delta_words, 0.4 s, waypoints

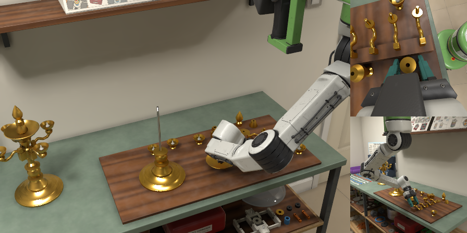R 280 1003 1225, 58 79 22, 36 0 -93, 50. Base. Camera 1035, -2 54 84, 100 4 0

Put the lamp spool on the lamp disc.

R right 0 tipaway 0 close 44 B500500500
